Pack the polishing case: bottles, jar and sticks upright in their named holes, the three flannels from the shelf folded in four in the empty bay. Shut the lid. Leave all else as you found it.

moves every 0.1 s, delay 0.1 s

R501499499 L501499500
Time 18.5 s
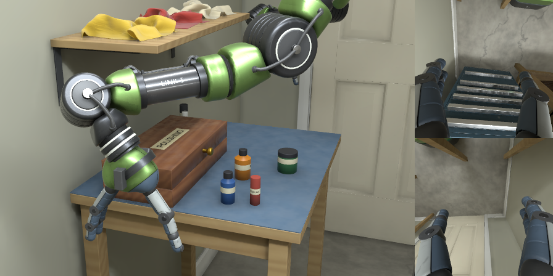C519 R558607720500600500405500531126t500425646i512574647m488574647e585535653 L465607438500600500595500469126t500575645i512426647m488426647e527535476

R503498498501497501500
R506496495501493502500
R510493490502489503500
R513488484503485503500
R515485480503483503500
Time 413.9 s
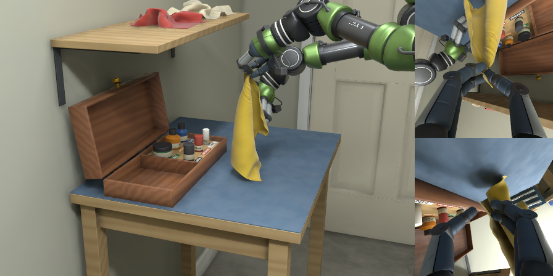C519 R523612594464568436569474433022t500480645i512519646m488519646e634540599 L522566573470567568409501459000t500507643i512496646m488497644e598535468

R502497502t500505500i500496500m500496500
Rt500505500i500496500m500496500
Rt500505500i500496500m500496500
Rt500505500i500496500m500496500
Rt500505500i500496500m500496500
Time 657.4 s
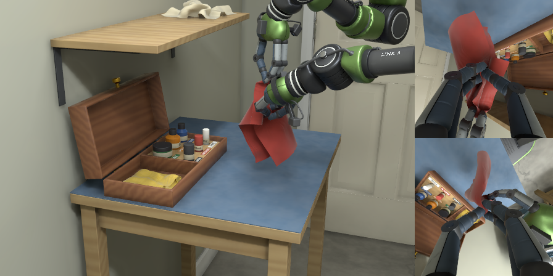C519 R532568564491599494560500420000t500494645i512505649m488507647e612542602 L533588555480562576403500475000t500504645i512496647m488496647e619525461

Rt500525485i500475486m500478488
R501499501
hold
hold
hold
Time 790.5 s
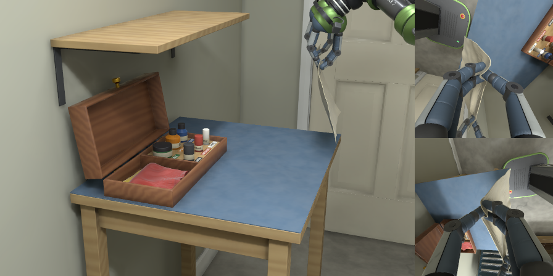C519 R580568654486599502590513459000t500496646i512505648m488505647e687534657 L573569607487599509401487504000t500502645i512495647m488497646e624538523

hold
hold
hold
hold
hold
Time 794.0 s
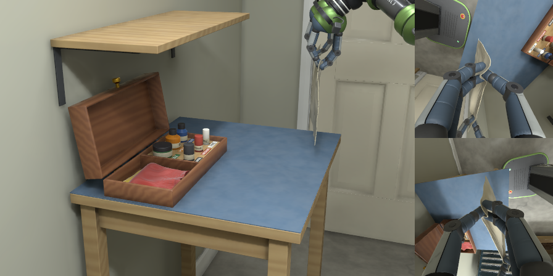C519 R580568654486599501590513459000t500496646i512505648m488505647e687534657 L573569607487599509401487504000t500502645i512495647m488497646e624538523

hold
hold
hold
hold
R494501501500499499500 L499500500500497499500
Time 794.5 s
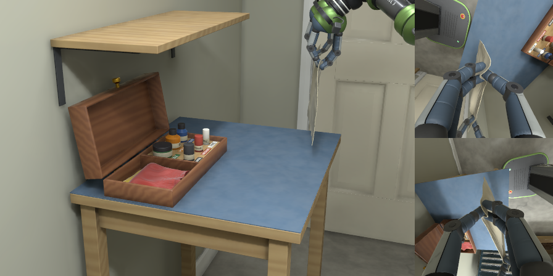C519 R580568654486599501590513459000t500496646i512505648m488505647e687534657 L573569607487599509401487504000t500502645i512495647m488497646e624538523

R487501500500497497500 L498500501500493498500
R478502499501496496500 L496501502500489496500
R472502498502495496500 L495502503500487496500
R468502498503494496500 L494503503501486496500
R467502498503494497500 L495503503502485496500
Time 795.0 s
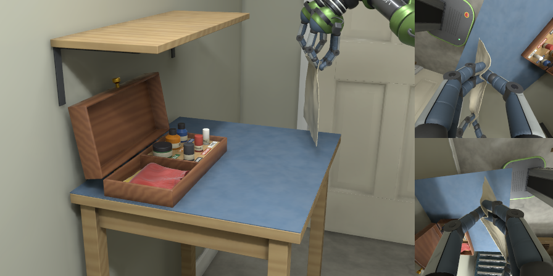C519 R571570654491600502593509465000t500496646i512505648m488505647e675538655 L572569608491599508401492489000t500502645i512495647m488497646e622539528

R468503498503494497500 L495503502502485496500
R470503498503495497500 L496503502502485496500
R472503498503495497500 L496503502502486496500
R474502498503495498500 L497503501501487496500
R478502498503496498500 L498502501501489497500
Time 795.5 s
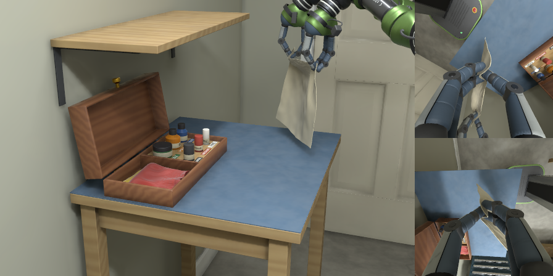C519 R558571653496600506596506473000t500496646i512505647m488505647e660541653 L570571609495599509405499468000t500502645i512495647m488497646e621541534

R483501499502497498500 L498501501501492498500
L500501500501495499500
R496500500
R500500500
hold
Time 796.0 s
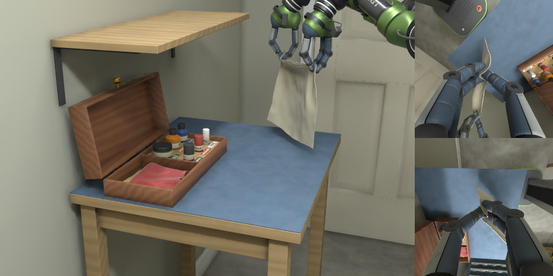C519 R553572653498600508597504476000t500496646i512505647m488506647e654542653 L569572610496599510408501461000t500502645i512495647m488497646e621541535

R501499500
hold
hold
B502506500
B505517500
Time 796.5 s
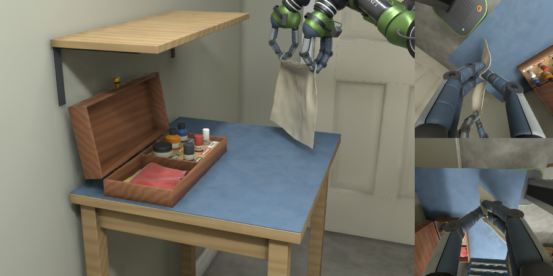C519 R553572652497600508597504476000t500496646i512505647m488506647e654542652 L569572609496599510408501461000t500502645i512495647m488497646e620541535

B509529500
B513540500
B516550499
R497500496501500500500 B518556499
B519558500
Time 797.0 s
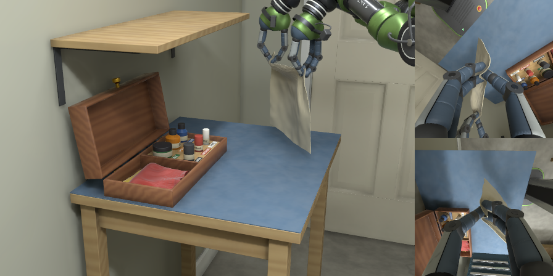C519 R539571632497600508597505476000t500496646i512505647m488506647e639542633 L554572589496599510408501461000t500502645i512495647m488497646e606541515

B518557500
B517554500
B515548500
B513539500
B509528499
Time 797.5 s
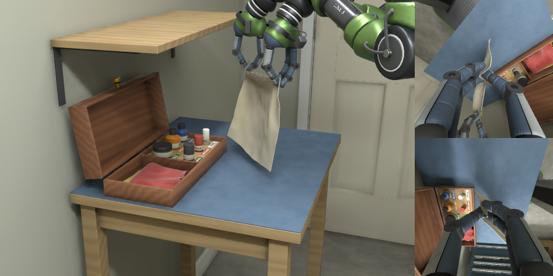C519 R521571608497600508597505476000t500496646i512505647m488506647e622542609 L537572565497599511408501461000t500502645i512495647m488497646e589541491

B505516500
hold
hold
hold
L501499500
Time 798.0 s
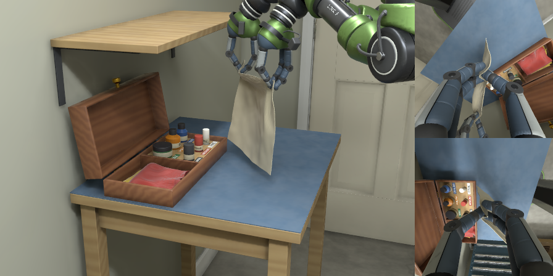C519 R520571606497600508597505476000t500496646i512505647m488506647e620542605 L535571563496599510408500461000t500502645i512495647m488497646e586541488

hold
hold
hold
hold
hold
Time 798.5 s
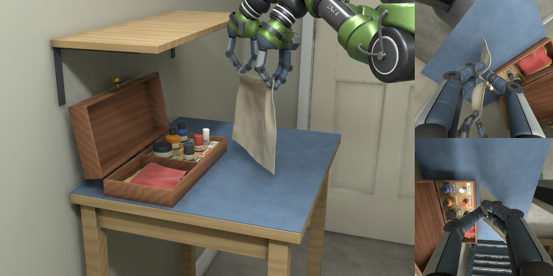C519 R519572605497600508597505476000t500496646i512505647m488506647e620542605 L534572562497599510408501461000t500502645i512495647m488497646e586541488

hold
hold
hold
L500500499
hold
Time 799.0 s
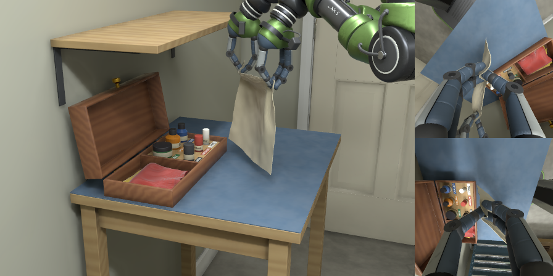C519 R519571605497600508597505476000t500496646i512505647m488505647e620542605 L534572563497599510408501461000t500502645i512495647m488497646e586541488

hold
R501499500
hold
hold
hold
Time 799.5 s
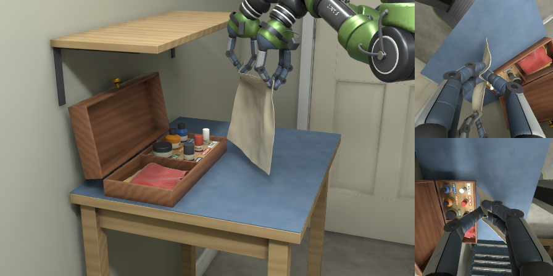C519 R519571605497600508597505476000t500496646i512505647m488505647e620542605 L534572563496599510408501461000t500502645i512495647m488497646e586541488

hold
hold
hold
hold
hold
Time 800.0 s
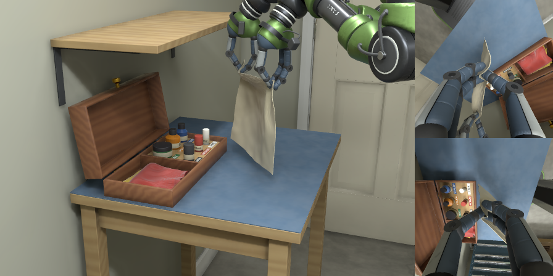C519 R519571605497600508597505476000t500496646i512505647m488505647e620542605 L534572563496599510408501461000t500502645i512495647m488497646e586541488

hold
hold
hold
hold
hold
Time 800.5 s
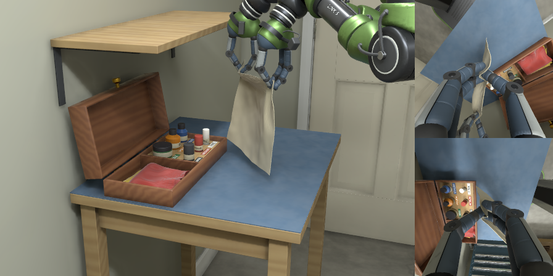C519 R519571605497600508597505476000t500496646i512505647m488505647e620542605 L534572563496599510408501461000t500502645i512495647m488497646e586541488

hold
hold
hold
hold
hold
hold
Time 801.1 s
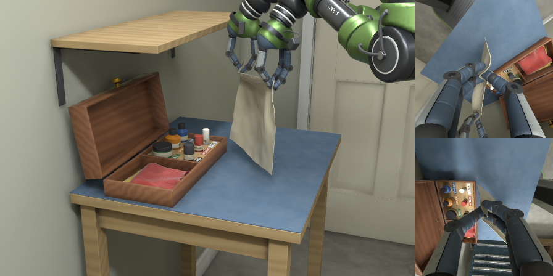C519 R519571605497600508597505476000t500496646i512505647m488505647e620542605 L534572563496599510408501461000t500502645i512495647m488497646e586541488

hold
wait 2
R502501499 L502500499
R504506498 L505504497
R507512497 L510509496
R511519496 L517515496
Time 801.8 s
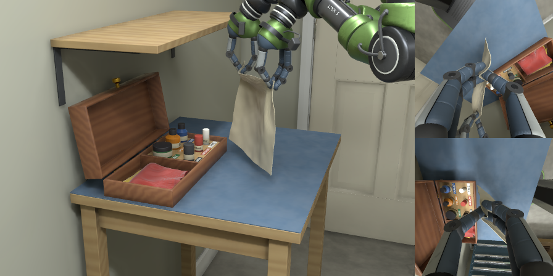C519 R519573605497600508597505476000t500496646i512505647m488505647e621542606 L535572562496599510408501461000t500502645i512495647m488497646e586541487

R516523497501500500500 L523518498501499500500
R520525499502500501500 L526519502502499501500
R523524502502501501500 L527519504503500501500
R526522505503501501500 L527519506503500501500
R527520507503501501500 L527519507503500501500
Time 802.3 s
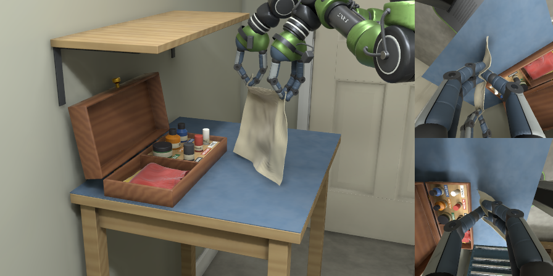C519 R527582605497599510597506475000t500496646i512505647m488506647e631540607 L544580563495599512408500461000t500502645i512494647m488497646e586540481

R527520508503501502500 L527520507503500501500
R526520509503502502500 L526520507503500500500
R526521509 L525521507503500500500
R525522508502502501500 L524522507
R524523508502502501500 L524523507502500500500
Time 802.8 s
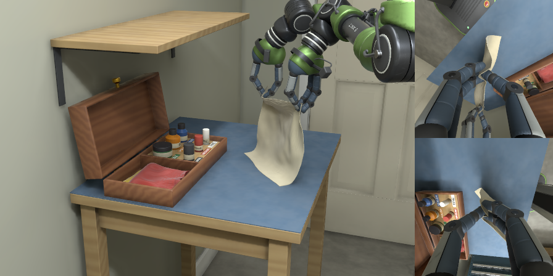C519 R538591608495599513596509474000t500496646i512505647m488506647e644537609 L555589567494598516408501461000t500502645i512494647m488497646e583539479

R523523508 L524523507502500500500
R523524508502502501500 L524523507503500500500
R523524508 L524523507
R523524508502502501500 L524523507503499501500
R523523508502502501500 L524522507
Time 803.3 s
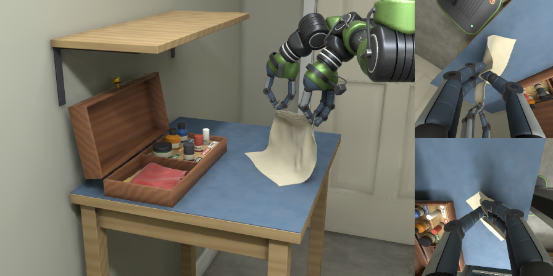C519 R547601612494599516595510472000t500496646i512505647m488505647e653534610 L565599570493598519408501461000t500502645i512494647m488497646e579540481

R524522509502502501500 L525521507503500501500
R525521509502502501500 L525520507
R524519509502503501500 L525518507503500500500
R522516508 L523515507
R519512507501502501500 L520512505502500500500
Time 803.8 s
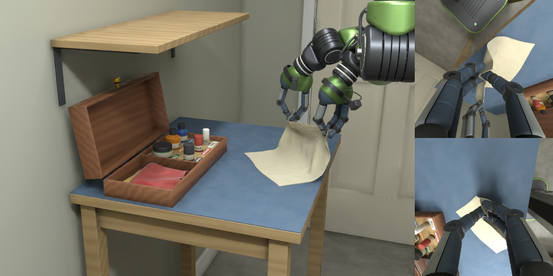C519 R558610615493598518594512469000t500496646i512505647m488505647e660531611 L575608574491597523408501461000t500502645i512494647m488497646e577541485

R515509505501502501500 L516509504
R510506503 L510505502501500500500
R504503502501501500500
hold
L501500499
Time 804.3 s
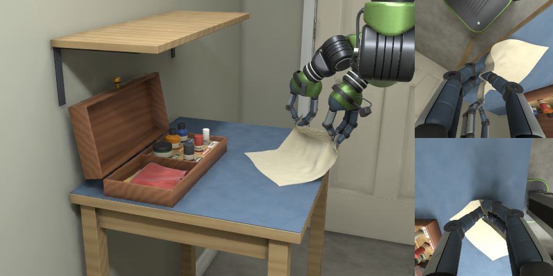C519 R563614617493598519594513467000t500496646i512505647m488505647e663529611 L580611576491597524408501461000t500502645i512494647m488497646e577541488

hold
hold
R496499499501499500500 L497499498
R492499498501497499500 L492499496
R488500496501495499500 L486499494
R484500495501493498500 L482500493
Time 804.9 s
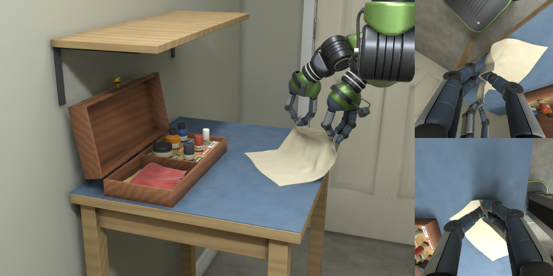C519 R561614617493598519595513470000t500496646i512505647m488505647e661530611 L578611575491597524408501461000t500502645i512494647m488497646e577541486

R483502494501493498500 L480502492
R482503494501493497500 L480503493501500499500
R483505494502494497500 L480504493
R483506494502494497500 L480506493501500499500
R483507494502494497500 L480507493502500498500
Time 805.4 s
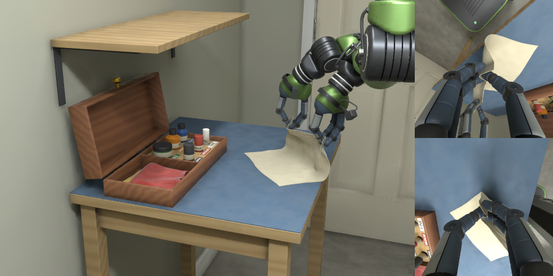C519 R554615614495598521598509480000t500496646i512505647m488505647e654533611 L569613572492597525408503461000t500502645i512494647m488497646e578540482

R485508495501495496500 L481509493
R485509495501495496500 L481510493502500498500
R486510495502496496500 L482511493502501498500
R486510495502496496500 L482511494502501497500
R486510496502496496500 L483511494502501497500
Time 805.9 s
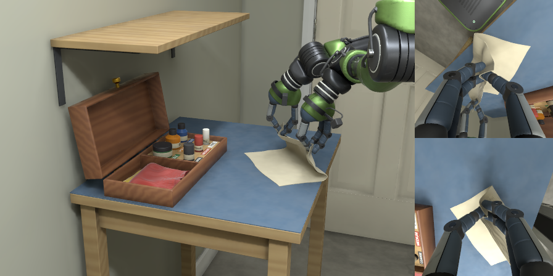C519 R547619612499597523599504488000t500496646i512505647m488505647e646537610 L561617569496596527408507462000t500502645i512494647m488497646e581539478

R486511496502495496500 L483512494502500497500
R487511496502495496500 L483513494502500497500
R487511496502495496500 L483513494502500497500
R487511496502496495500 L484513494502501497500
R487512496502496495500 L484514494502501496500
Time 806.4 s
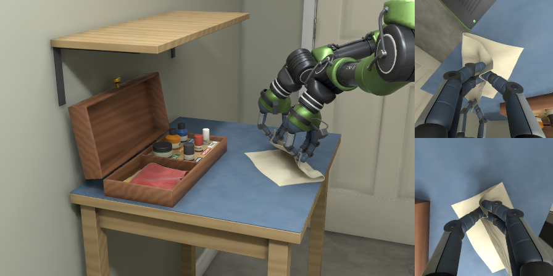C519 R542624610504597526600498494000t500496646i512505647m488505647e637539609 L554623567501596529408513463000t500502645i512494647m488497646e585539477

R487512496502496495500 L484514495502501496500
R487512496502496494500 L484514495502501495500
R487512496502496494500 L484514495502501495500
R488511496502497494500 L485513495502502495500
R489510497502497494500 L486511496503502496500
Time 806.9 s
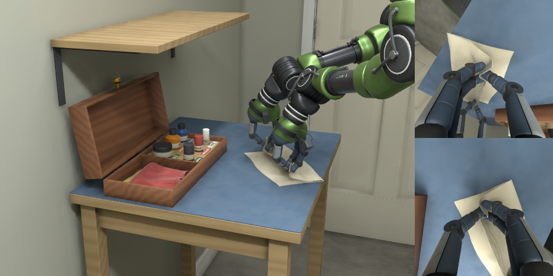C519 R536629608511595529599489500000t500496646i512504647m488505647e626541607 L547629565509594532408521466000t500502645i512495647m488497646e589539480

R491507498502498495500 L489509496503502496500
R493505498501498496500 L491507497502501497500
hold
L498501499
R500501500
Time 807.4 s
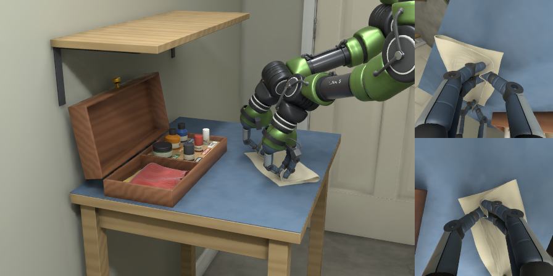C519 R533632607515594531599483502000t500496646i512504647m488505647e620542606 L543632564514593534409525468000t500502645i512495647m488497646e591540483

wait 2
R500498500 L500499499
R500496501 L500498500
R500496501 L501497500
L501498500
hold
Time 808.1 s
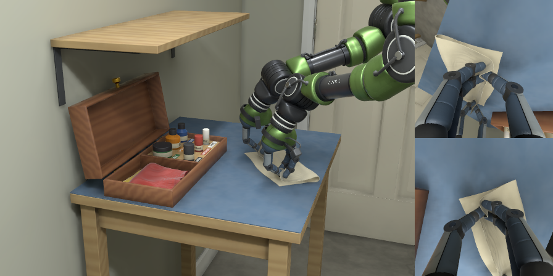C519 R533631608515594531599483502000t500496646i512504647m488505647e620542606 L543631564514593534409525468000t500502645i512495647m488497646e591540483

hold
Rt500529481i500477487 Lt500473482i500523487m500520489
Rt500519487i500485491m500485491 Lt500482488i500515491m500512492
Rt500500496i500501497m500500497 Lt500501497i500500497m500497498
Rt500486499i500512499m500511499 Lt500515500i500489499m500487500
Rt500484501i500515501m500514501 Lt500518501i500487500m500486501
Rt500485501i500514501m500513501 Lt500516501i500487501m500487501
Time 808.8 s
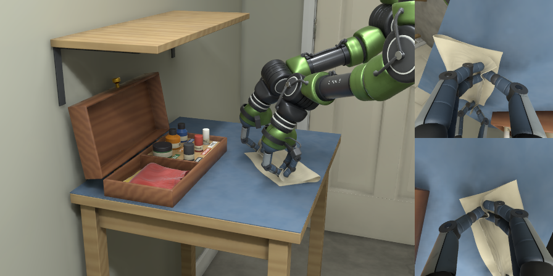C519 R533631608515594531599483502010t500486645i512513646m488513646e620542606 L543631564514593534409525468010t500514645i512487646m488487646e591540483

Rt500494501i500506501m500506501 Lt500506501i500494501m500494501
Rt500499500i500501500m500501500 Li500499500m500499500
Lt500499500i500501500m500501500
Rt500501500
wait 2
R498499498 L498499498
R494498497 L494498496
R489497496 L489496495
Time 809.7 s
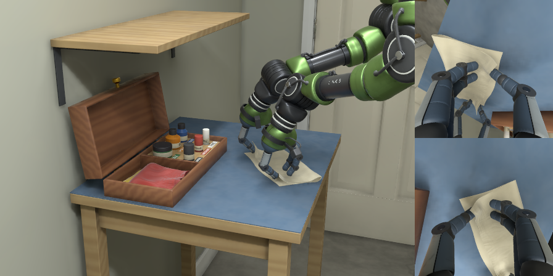C519 R533631607515594531599483502021t500481645i512519647m488518646e619542606 L543631564514593534409525468020t500519645i512482646m488482646e591540483

R485496496 L486496494
R484496496499501500500 L484496493
R484496496498501501500 L484496492499500502500
R484496496497501502500 L485495492499499503500
R484495495496502502500 L486494492499499504500
